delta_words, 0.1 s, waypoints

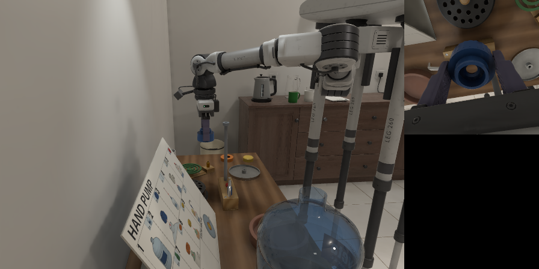R 5 270 833, 0 100 0, -7 0 100, 55. Base. Camera 504, -1 31 95, 100 2 0

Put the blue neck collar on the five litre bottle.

R right 34 up 39 near 82 ccw 18 close 10 B500500500
